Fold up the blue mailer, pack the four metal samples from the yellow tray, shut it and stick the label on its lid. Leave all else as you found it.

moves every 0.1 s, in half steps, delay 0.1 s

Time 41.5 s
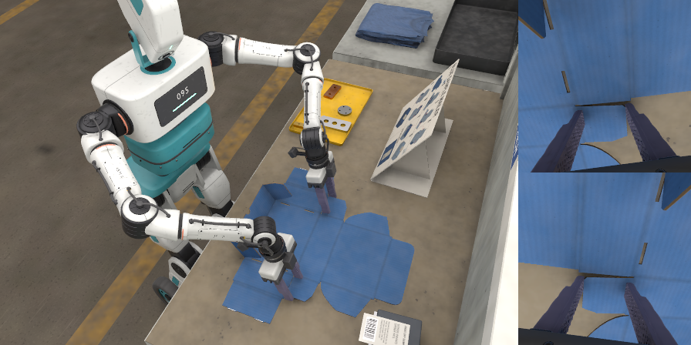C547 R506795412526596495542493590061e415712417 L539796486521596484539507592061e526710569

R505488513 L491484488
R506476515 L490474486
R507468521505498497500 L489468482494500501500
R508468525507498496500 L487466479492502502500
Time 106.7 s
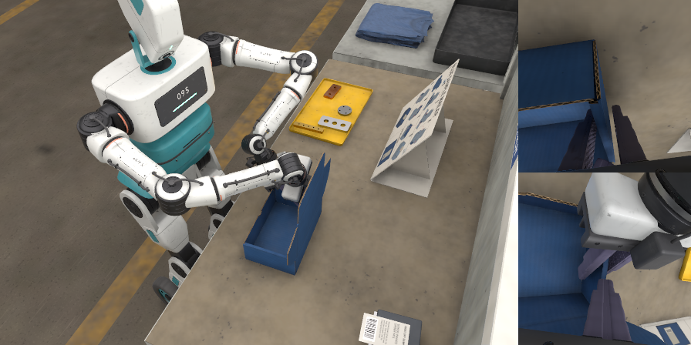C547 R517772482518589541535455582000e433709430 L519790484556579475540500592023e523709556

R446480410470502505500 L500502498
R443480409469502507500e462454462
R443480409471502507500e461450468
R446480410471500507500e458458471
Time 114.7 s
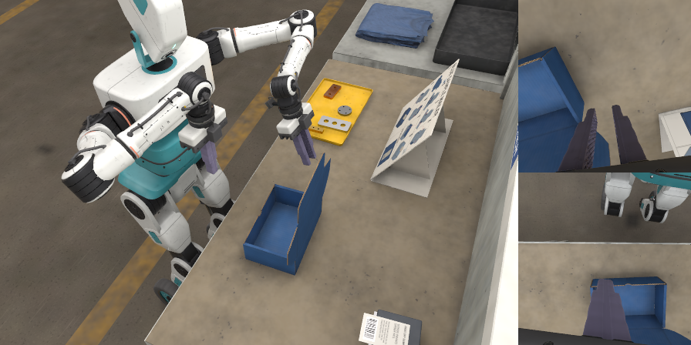C547 R458720461500600500554500584000e406672413 L526760507528594482554500584023e522692594

B505500557
B505501564
R502500501 B506501569
L500500502 B506500573
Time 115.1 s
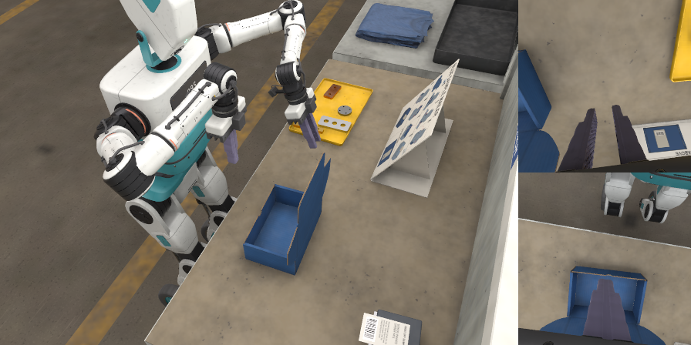C547 R475720473500600500535500594000e432672415 L532760532532594488535500594023e511692615

B506500576
B506500578
B507501579
B507501579
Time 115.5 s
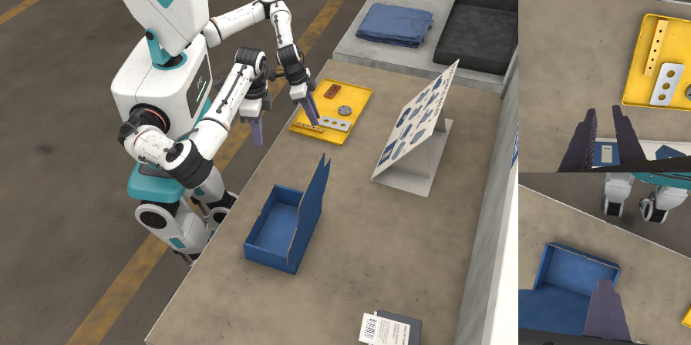C547 R491720491500600500511500599000e463672424 L532760561534594496511500599023e493692637

B506501578
B506500575
L498500500 B506500570
B505500565
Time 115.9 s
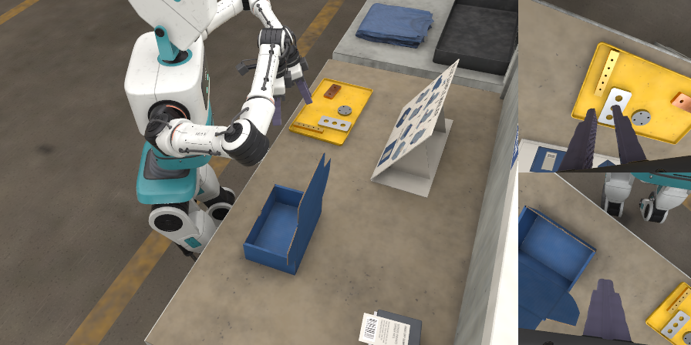C547 R502720509500600500491500600000e491672439 L527760586534594503491500600023e470692654

B505500559
B505500552
L501500498 B504500545
R501500498 B503500536
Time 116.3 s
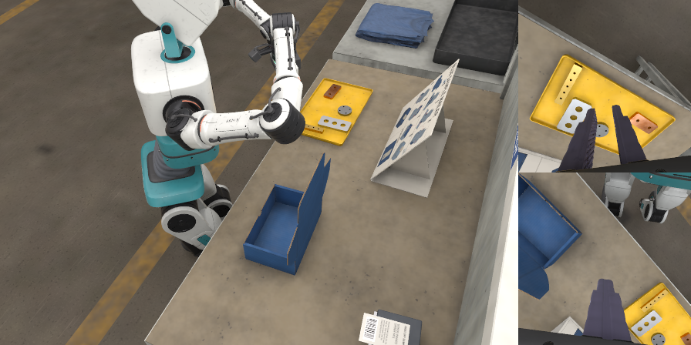C547 R507720525500600500474500596000e508672454 L519760606533594509474500596023e452692662

R500500498 B502500527
B501500517
R500500498 L501500498 B500500508
hold
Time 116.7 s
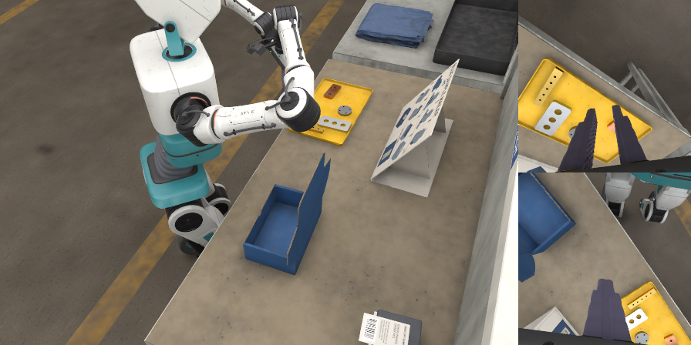C547 R509720532500600500467500594000e513672460 L515760614532594511467500594023e446692664

hold
hold
hold
L526512481500514502540
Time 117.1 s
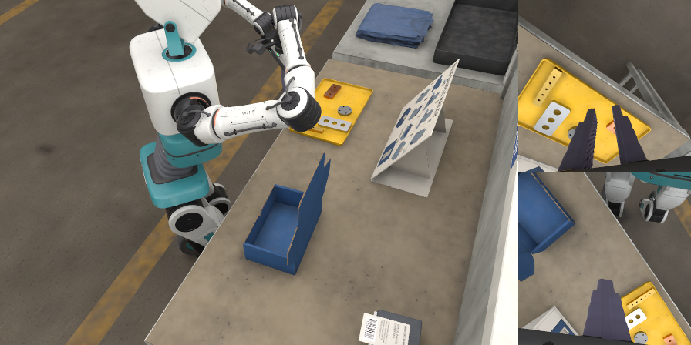C547 R509720532500600500467500594000e513672459 L515760613532594511467500594023e446692664

L553526463499530502540
L570536448499540504540
L579538442499546504540
L584540439499548504540
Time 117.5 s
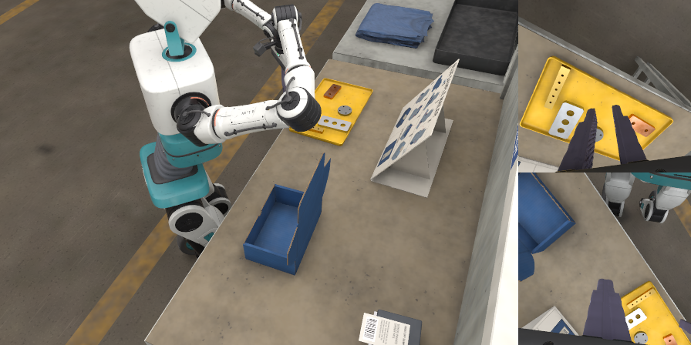C547 R509720532500600500467500594000e513672460 L529767603530595502494500600042e457696656

L584540441500548502535e563522438
L584540441500548502500
L583540441500546502500
L573536445500540502500
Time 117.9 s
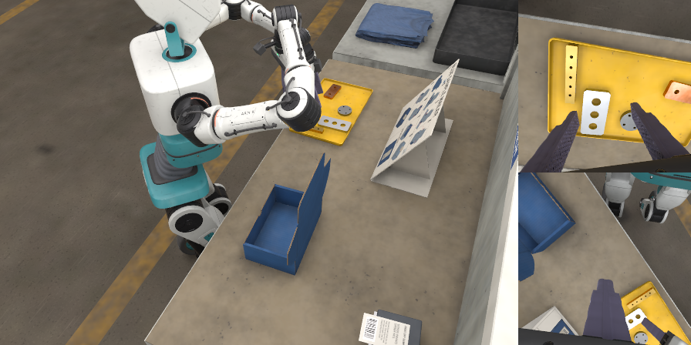C547 R509720532500600500467500594000e513672460 L545775592526596493526500597078e471702641

L560528457500534502500
L533514476500520500500
L511504493
L502500501
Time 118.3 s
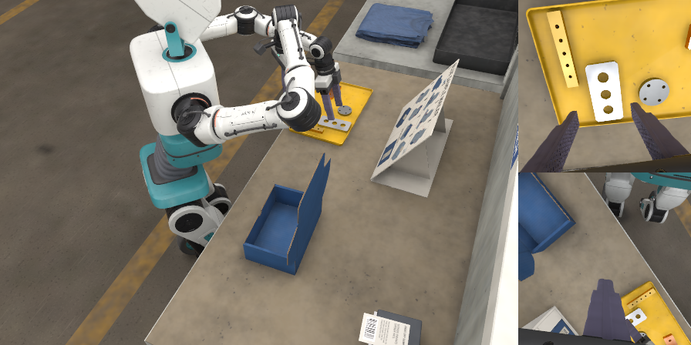C547 R509720532500600500467500594000e513672460 L555780584522597488545501589077e476706630

hold
L500506500
L502526501501500498500
L505550503501498498500
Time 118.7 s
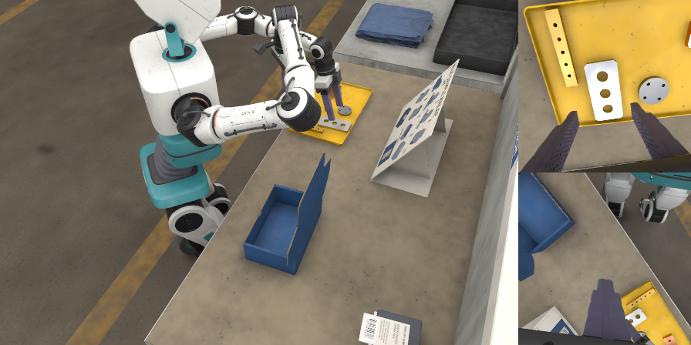C547 R509720532500600500467500594000e513672460 L555782584523597489545500590077e476708631

L505558503
L504554501e502520489
L502542500e500514492
L500528500
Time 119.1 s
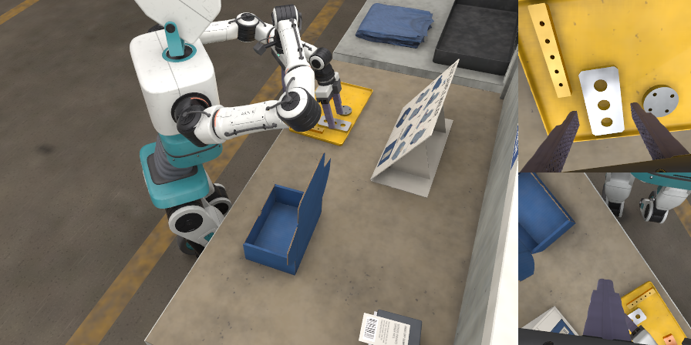C547 R509720532500600500467500594000e513672460 L556793584524597489544499590077e476713628

L500514500
hold
hold
hold
L500500502500500500460
